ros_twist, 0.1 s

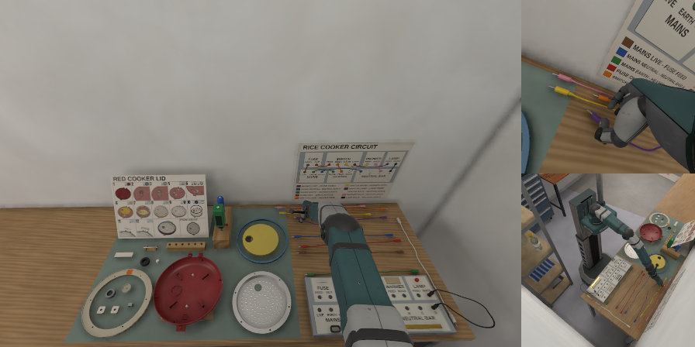R 791 59 27, 7 19 -98, 98 -20 3, 12, tips 18 28 107, 18 66 108, 6 43 75. Base. Camera 24 182 977, 74 8 -66, 10 -99 0

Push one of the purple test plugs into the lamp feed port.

twist: {linear: {x: -0.009, y: 0.023, z: -0.043}, angular: {x: 0.43, y: -0.04, z: -0.43}}
gripper: {position: 0.012}
thumb: {thumb_x: 0.000, thumb_y: 0.000, thumb_z: 0.000}
index: {index_x: 0.000, index_y: 0.000, index_z: 0.000}
middle: {middle_x: 0.000, middle_y: 0.000, middle_z: 0.000}
cmd_vel: {linear: {x: 0.000, y: 0.000}, angular: {z: 0.00}}
